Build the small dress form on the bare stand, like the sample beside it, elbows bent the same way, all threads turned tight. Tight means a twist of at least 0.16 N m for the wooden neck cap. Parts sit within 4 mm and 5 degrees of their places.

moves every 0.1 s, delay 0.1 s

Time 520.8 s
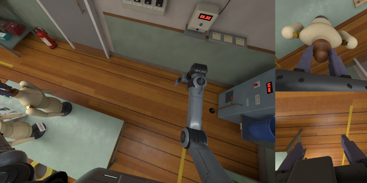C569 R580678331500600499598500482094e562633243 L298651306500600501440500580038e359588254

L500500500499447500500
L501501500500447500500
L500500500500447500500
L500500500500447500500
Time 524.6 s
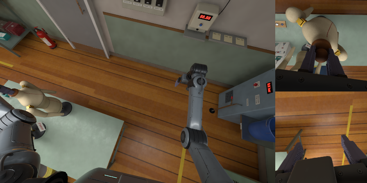C569 R580678331500600499598500482094e562633243 L298651306500600500583500444028e372610257

L500499500501552499500
L500499500500552499500
L500499500500553500500
L500499500501553500500e493489501
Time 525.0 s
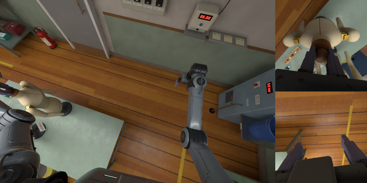C569 R580678331500600499598500482094e562633243 L299651306501600500518500402028e372609257

L500500500500552499500
L500500500500552499500
L500500500501553499500
L500500500501553499500
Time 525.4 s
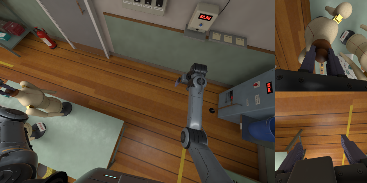C569 R580678331500600499598500482094e562633243 L299651306501600499441500419028e368604257

L500500500501552499500
L500499500500552499500
L500499500500552499500
L500499500501553499500
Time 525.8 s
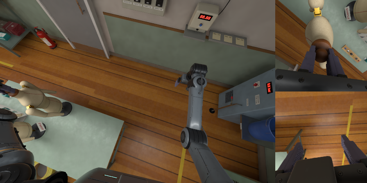C569 R580678331500600499598500482094e562633243 L299651306500600499401500487028e364597256

L500500500501553499500
L500500500500552500500
L500500499500552500500
L500500499500553499500
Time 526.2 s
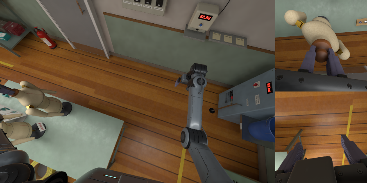C569 R580678331500600499598500482094e562633243 L298651307500600500422500562028e360590255

L500500500500551500500
L500500500500542500500
L500499500500532500500
L500499500500526500500e500500500
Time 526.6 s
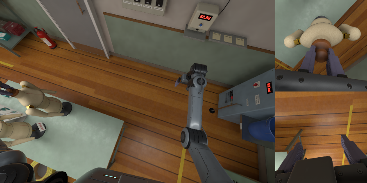C569 R580678331500600499598500482094e562633243 L299651306500600500483500599028e358585254

L500499500500522500500
L500500500500520500500
L499500499500519500500
L500500500500512500500
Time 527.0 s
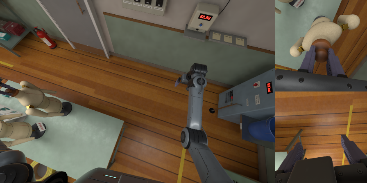C569 R580678331500600499598500482094e562633243 L298651307500600500517500599029e358585255

hold
L501500500500502500500
hold
L500500499
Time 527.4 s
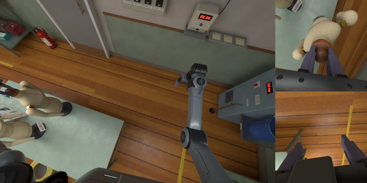C569 R580678331500600499598500482094e562633243 L298651307500600500527500596028e358584254

hold
L500500499500503500500
L500500500500506500500
L500500500500507500500
L501500499500507500500
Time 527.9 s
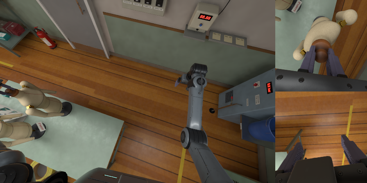C569 R580678331500600499598500482094e562633243 L298651307500600500531500595028e358584254

L501500499500508500500
L500500499499508499500
L500500500499508499500
L500500500500508500500
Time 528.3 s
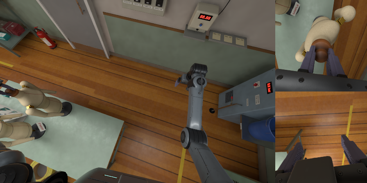C569 R580678331500600499598500482094e562633243 L299651306500600500540500591028e358583255

hold
hold
L500500499500500500500
L500500499500499500500
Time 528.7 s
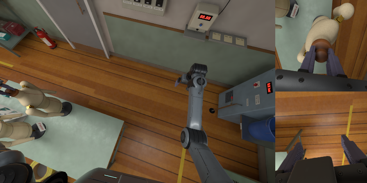C569 R580678331500600499598500482094e562633243 L299651307500600500546500589028e358583255

L500500500500497500500
L500500500500496500514
hold
hold
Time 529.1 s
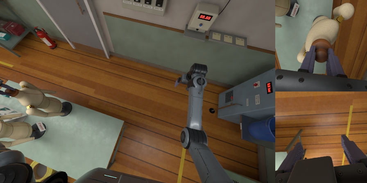C569 R580678331500600499598500482094e562633243 L299651306500600500543500590028e358583255

hold
hold
hold
L500498500500500500540
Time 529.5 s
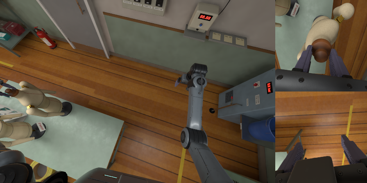C569 R580678331500600499598500482094e562633243 L299651306500600500543500590042e358583255

L500491500500500500540
L500483500500500500538
L502475504
L506470510
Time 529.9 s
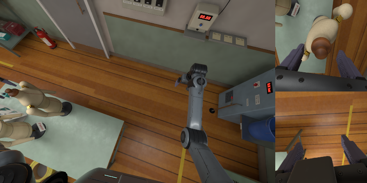C569 R580678331500600499598500482094e562633243 L299647307500600500543500590082e357581255

L511471520
L516475528
L520478532
L520479533e513498520
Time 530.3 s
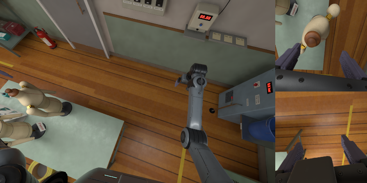C569 R580678331500600499598500482094e562633243 L303635315500600500543500590094e359577260

L520479534
L520480533
L516483527
L511488519
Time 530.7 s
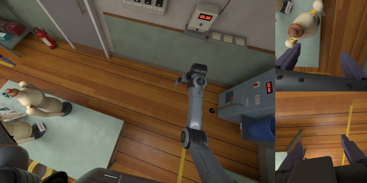C569 R580678331500600499598500482094e562633243 L312626329500600500543500590094e365575269

L506494509
hold
hold
hold
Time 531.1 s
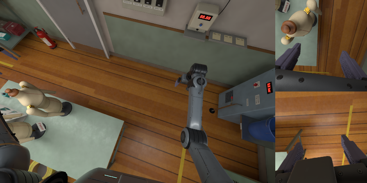C569 R580678331500600499598500482094e562633243 L315622334500600500543500590094e367574272

hold
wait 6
L500500501
hold
L500500500
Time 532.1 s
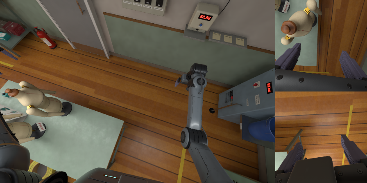C569 R580678331500600499598500482094e562633243 L315622335500600500543500590094e367574272

hold
hold
hold
hold
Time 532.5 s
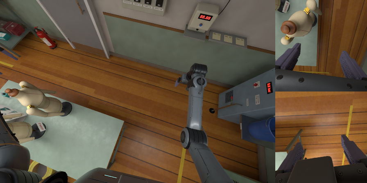C569 R580678331500600499598500482094e562633243 L315622335500600500543500590094e367574272

done
